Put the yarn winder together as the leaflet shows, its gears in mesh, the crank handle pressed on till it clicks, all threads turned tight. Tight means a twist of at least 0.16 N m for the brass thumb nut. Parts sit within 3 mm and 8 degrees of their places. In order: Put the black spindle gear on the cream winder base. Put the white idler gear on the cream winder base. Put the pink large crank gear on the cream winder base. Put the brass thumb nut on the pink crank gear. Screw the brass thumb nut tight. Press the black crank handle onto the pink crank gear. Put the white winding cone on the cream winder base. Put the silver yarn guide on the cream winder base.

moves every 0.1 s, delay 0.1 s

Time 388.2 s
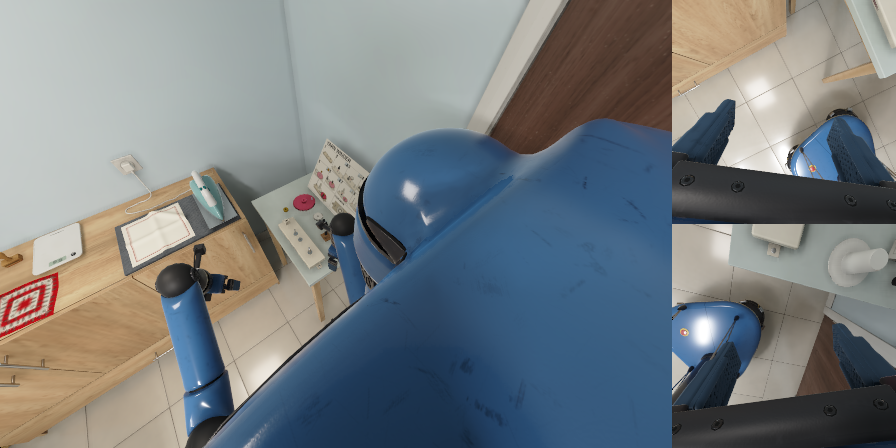C554 R508688350497599511547492588094e531652270 L415673317492594532600509499094e449645230 E447554

hold
B501501498
B503503493
B507506487
B510509481
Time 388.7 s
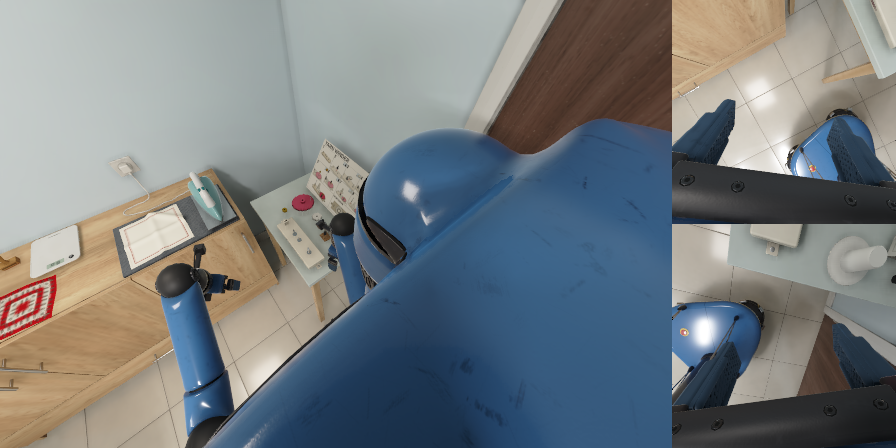C554 R508688350496599511547492588094e530652271 L414672317492594532600509499094e449645229 E447554

B513512474
B516515467
B520517461
B523519456
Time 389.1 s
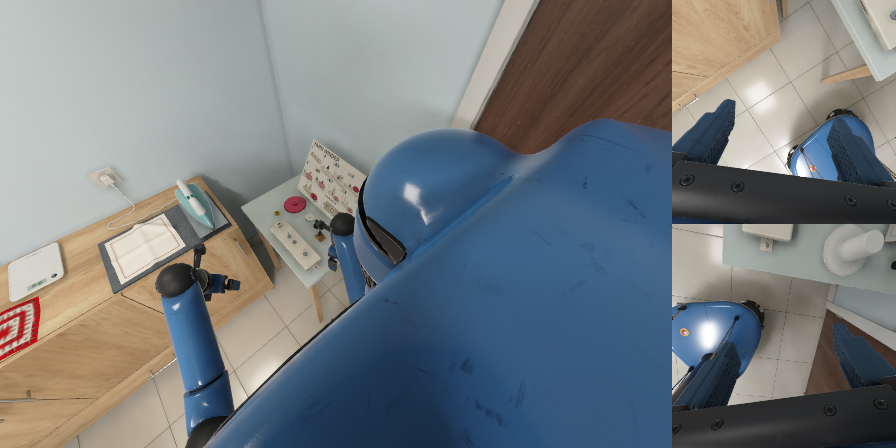C554 R508688350497599511547492588094e532652271 L415672317492594532600509499094e450645229 E447554

B526521450
B528524444
B530526440
B533527436
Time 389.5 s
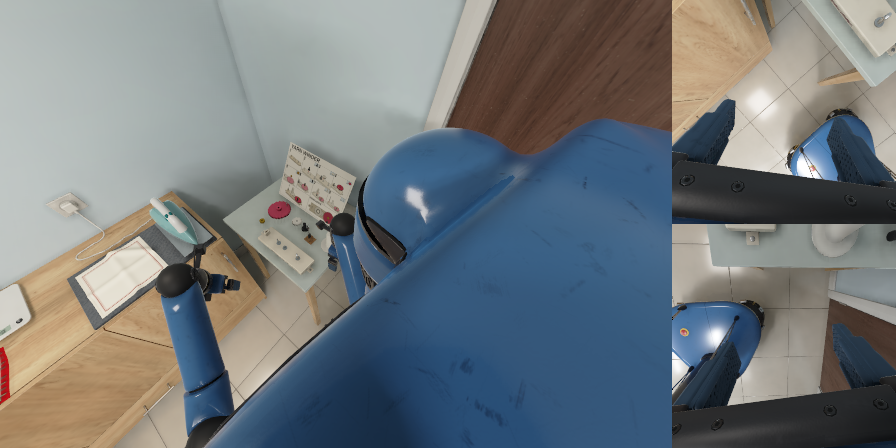C554 R508688350497599511547492588094e532652271 L415673317492594532600509499094e451645229 E447554

B536529432
B537530428
B539531425
B541533423
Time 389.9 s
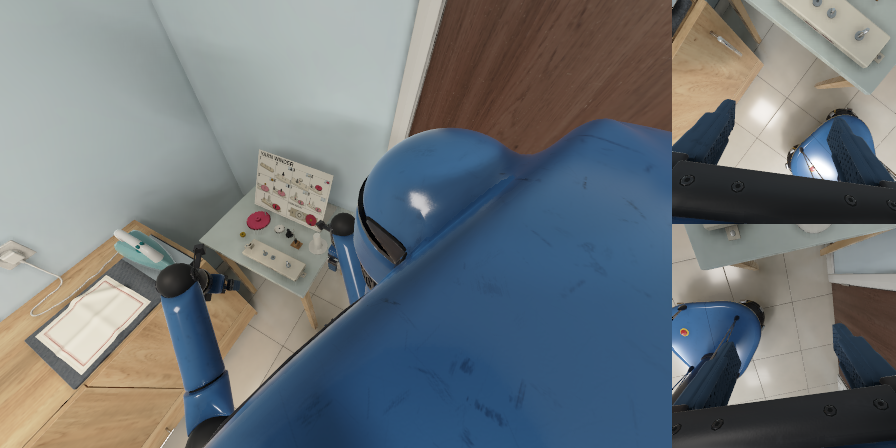C554 R508688350497599511547492588094e532652272 L415672317492594532600509499094e452645229 E447554

B541534421
B542533419
B543534418
B543535418
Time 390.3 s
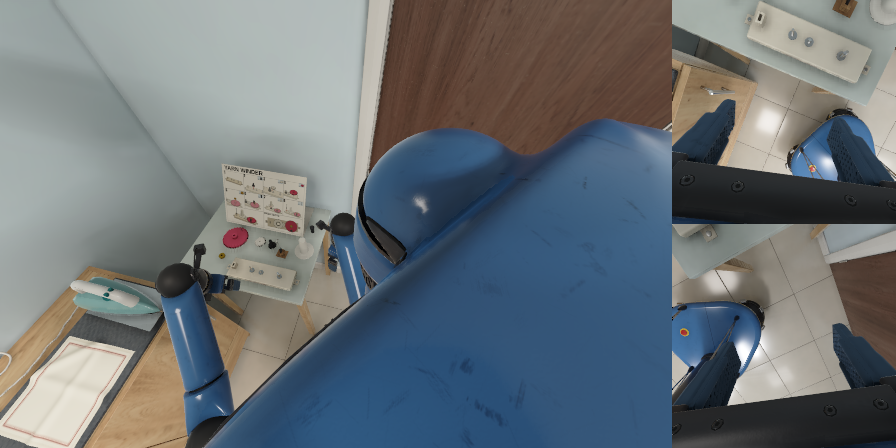C554 R508688350497599511547492588094e532652272 L415672317492594532600509499094e452645229 E447554

B542534418
B543533418
B542533420
B540533422
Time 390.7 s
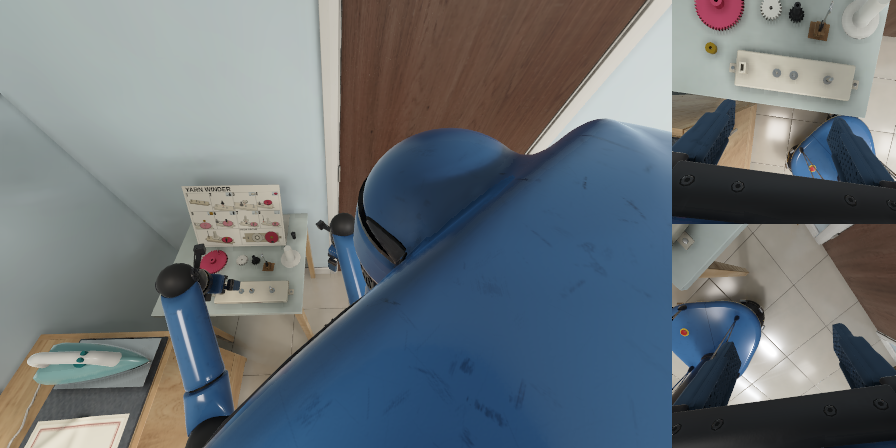C554 R508688350497599511547492588094e533652272 L415673317492594532600509499094e452645229 E447554

B539532424
B538531427
B536530430
B534528433
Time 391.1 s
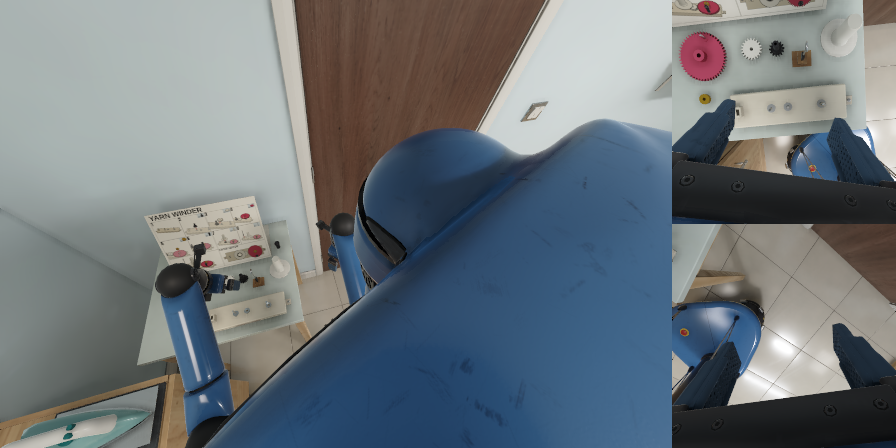C554 R508688350497599511547492588094e531652271 L415673317492594532600509499094e449645230 E447554

B532526438
B530525443
B527523448
B524520453
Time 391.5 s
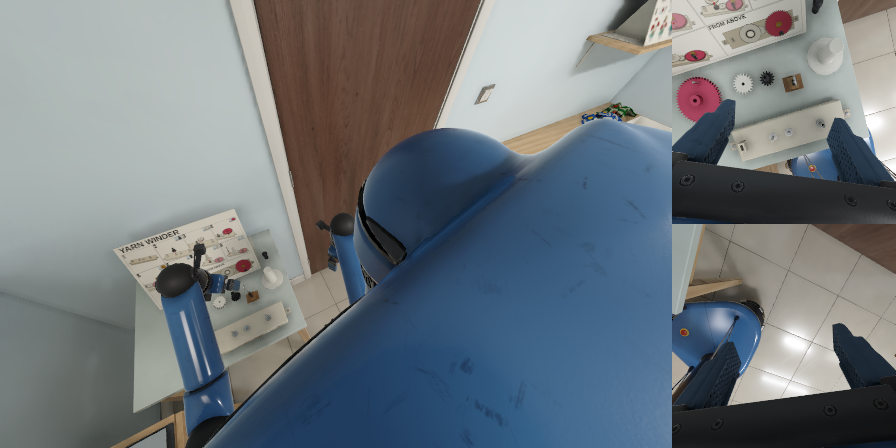C554 R508688350497599511547492588094e532652271 L415673317492594532600508499094e451645229 E447554

B521518458
B517516464
B514513471
B511510477
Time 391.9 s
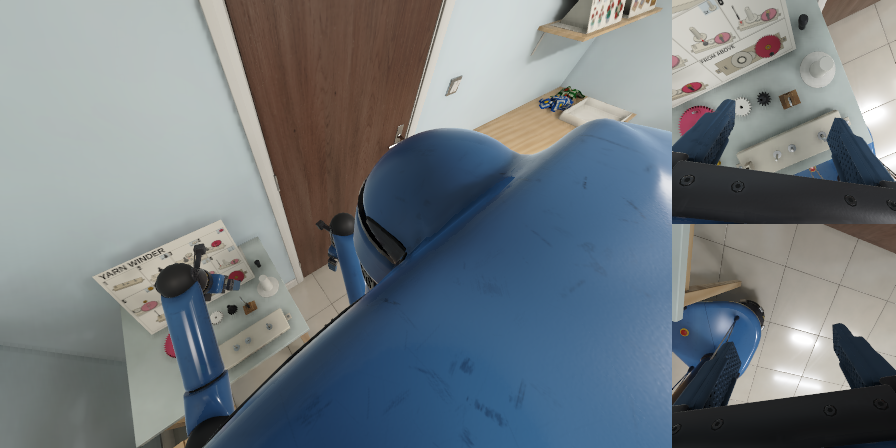C554 R508688350497599511547492588094e531652270 L415673317492594532600508499094e450645230 E447554

B508507483
B505504490
hold
hold
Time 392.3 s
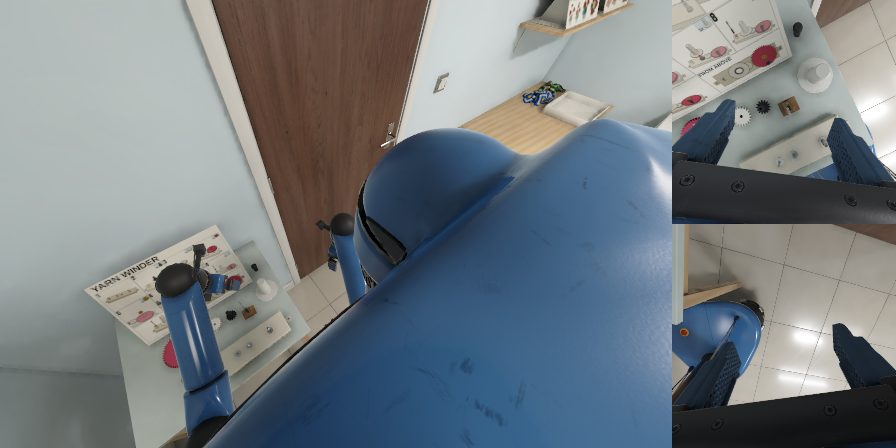C554 R508688350497599511547492588094e531652270 L415673317492594532600508499094e450645230 E447554

hold
hold
hold
hold
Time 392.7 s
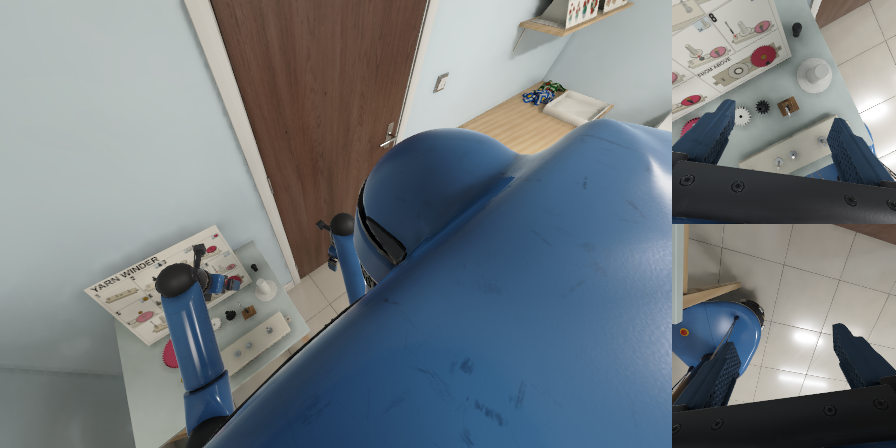C554 R508688350497599511547492588094e531652270 L415673317492594532600509499094e449645230 E447554

hold
R500506500e500506500 L500506500e500506500
R501514500e500515500 L501514500e500515500
R500521500e500520500 L501520500e500520500
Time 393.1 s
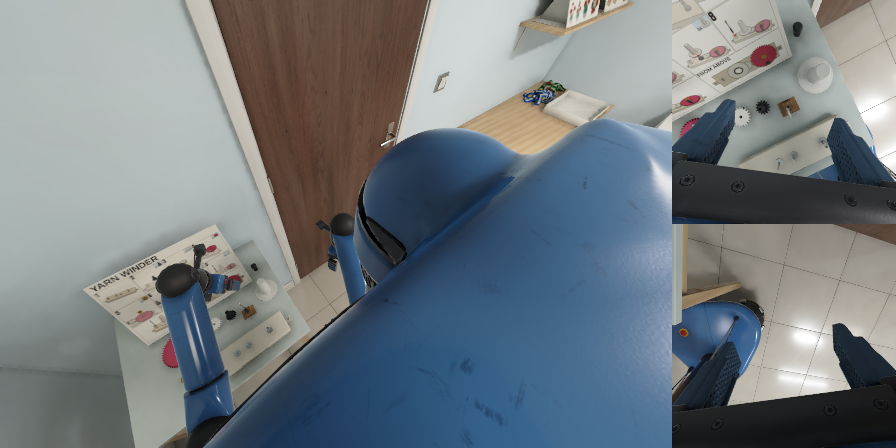C554 R508688350497599511547492588094e531652270 L415673317492594532600509499094e449645230 E447554

R500523500e500520499 L500523500e500521499
R500522500e500520499 L499522500e500520499
R500517500e500520501 L499517500e500520501
R500508500e500514501 L500508500e499513501
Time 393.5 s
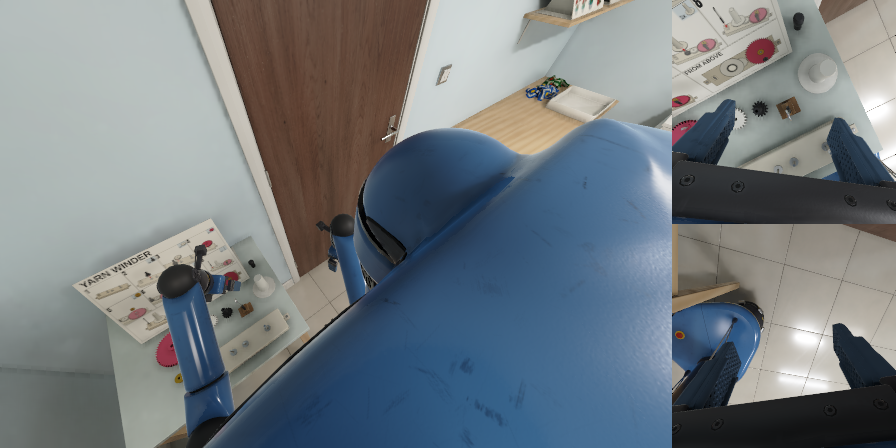C554 R508688350497599511547492588094e531652270 L415673317492594532600509499094e449645230 E447554

R500501500
hold
hold
hold
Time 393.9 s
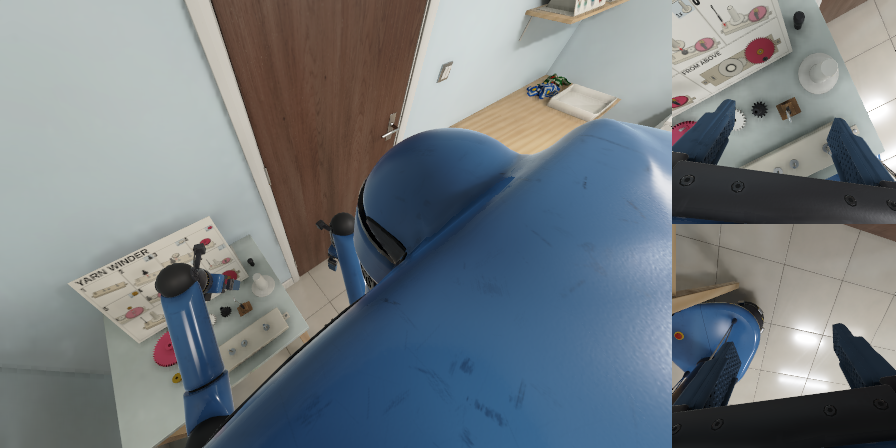C554 R508688350497599511547492588094e531652270 L415672317492594532600509499094e449645230 E447554

hold
E510501
E534504
E566509
E599513
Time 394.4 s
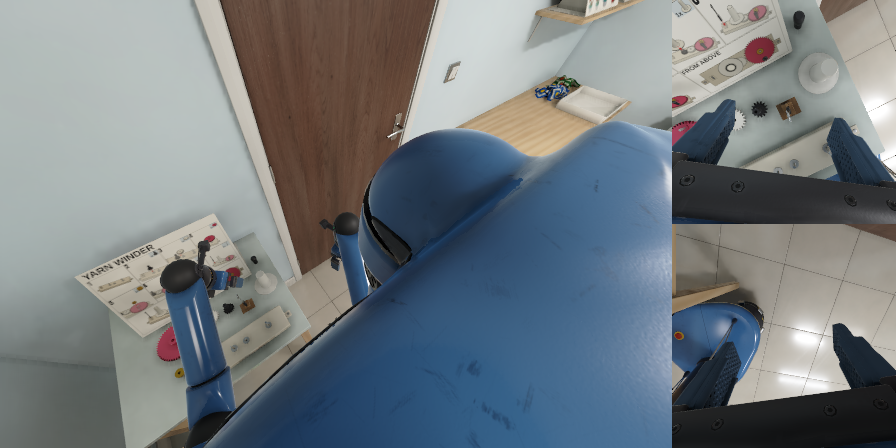C554 R523687349498599511557492581094e535652267 L426672328496594533599509487094e449645237 E454555

E624516
E638518
E639519
E628517
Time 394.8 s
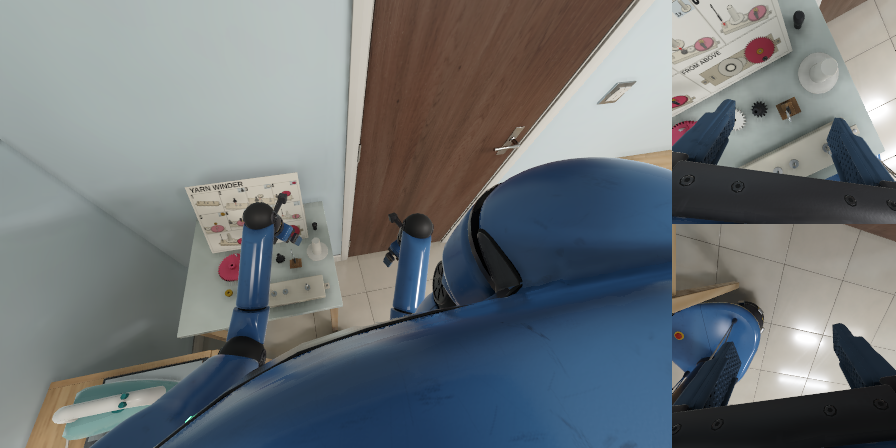C558 R576686328503599511589492544094e548651250 L481671356512594531581509442094e458644264 E482559

E606514
E573509
hold
hold
